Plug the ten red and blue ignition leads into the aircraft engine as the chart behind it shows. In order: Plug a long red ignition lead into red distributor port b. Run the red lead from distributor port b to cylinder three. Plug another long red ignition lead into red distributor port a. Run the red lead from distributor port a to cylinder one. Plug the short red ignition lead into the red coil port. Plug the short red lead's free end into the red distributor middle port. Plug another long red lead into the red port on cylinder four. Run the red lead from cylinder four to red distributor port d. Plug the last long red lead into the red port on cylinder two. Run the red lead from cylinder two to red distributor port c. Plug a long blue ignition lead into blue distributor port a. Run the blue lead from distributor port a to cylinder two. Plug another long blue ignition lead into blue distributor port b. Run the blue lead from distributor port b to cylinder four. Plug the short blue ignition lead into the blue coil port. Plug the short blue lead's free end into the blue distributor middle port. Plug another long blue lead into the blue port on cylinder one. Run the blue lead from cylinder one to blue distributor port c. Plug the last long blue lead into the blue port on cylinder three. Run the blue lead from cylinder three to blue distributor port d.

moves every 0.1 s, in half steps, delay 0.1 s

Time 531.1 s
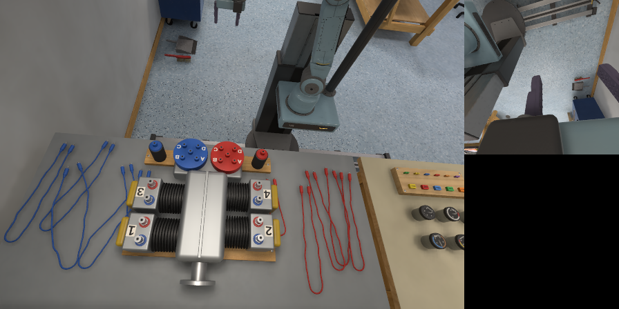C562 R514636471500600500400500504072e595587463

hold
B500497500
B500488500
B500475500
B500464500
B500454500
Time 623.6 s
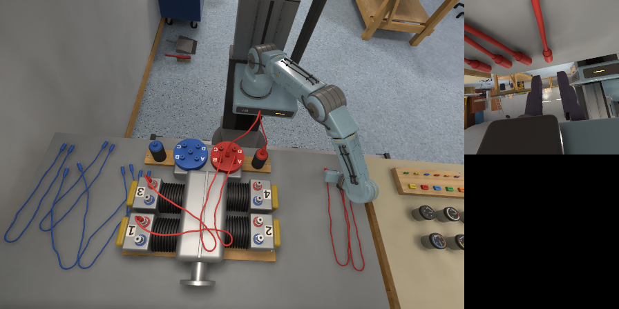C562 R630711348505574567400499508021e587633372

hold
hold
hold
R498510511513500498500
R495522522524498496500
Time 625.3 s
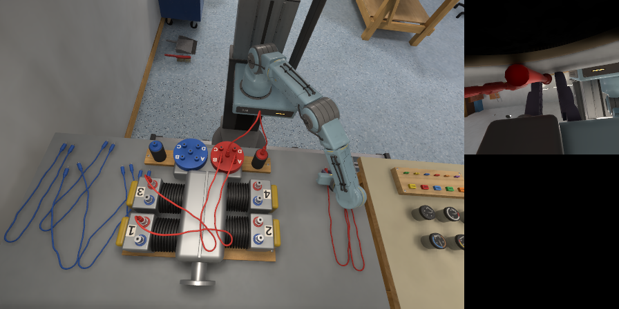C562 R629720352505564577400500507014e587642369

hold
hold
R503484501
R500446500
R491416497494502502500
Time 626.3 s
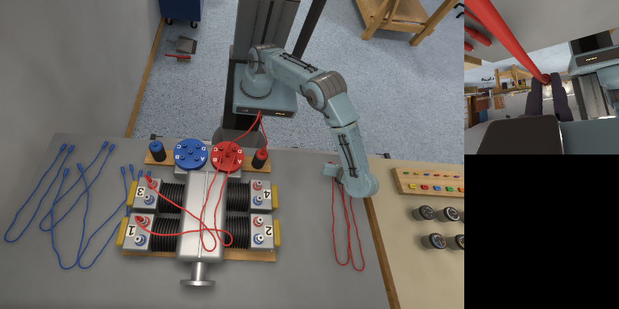C562 R621696349505575566401496512012e580618375

R430426474467510515500
R430430474468510514500
R432434473468510514500
R432438473467510512500
R429442472466510513500
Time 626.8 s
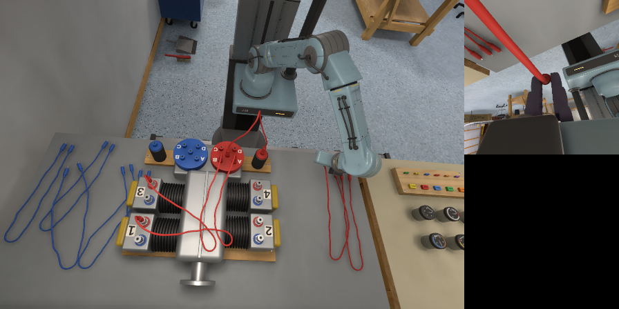C562 R602677341500592540403490524012e572596389

R430450474467510515500
R432454473467510515500
R429460472466510513500
R426466472466510513500
R429472472466510513500
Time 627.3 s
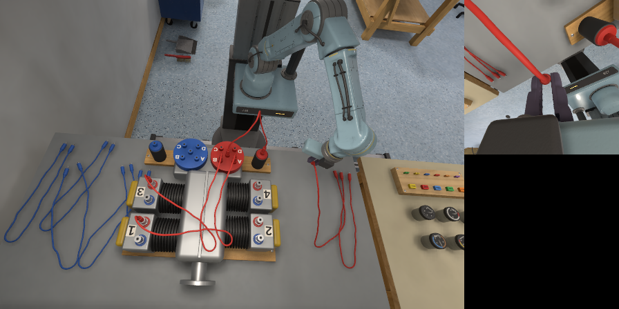C562 R583664334491599509408488536012e566583402

R432480473467510512500
R430486474466510513500
R430490474467510515500
R432494473467512515500
R430496474466512513500
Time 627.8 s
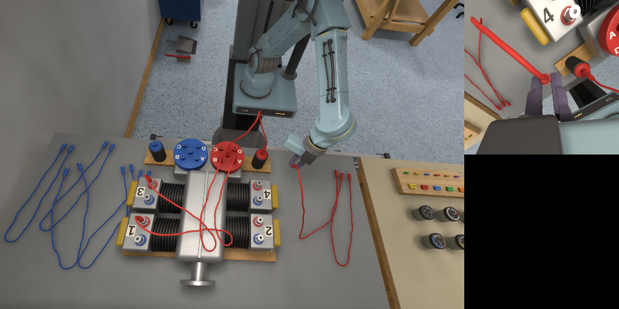C562 R564659326479596479413491548012e563576410

R430496474466510513500
R430500474466510513500
R430510474468510514500
R445524481473508510500
R469544489483504507500
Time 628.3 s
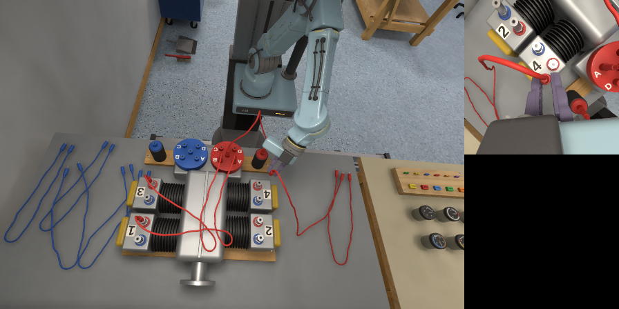C562 R545659319465582454419498559012e564575413

R491542494
R499524498
R498506501
hold
hold
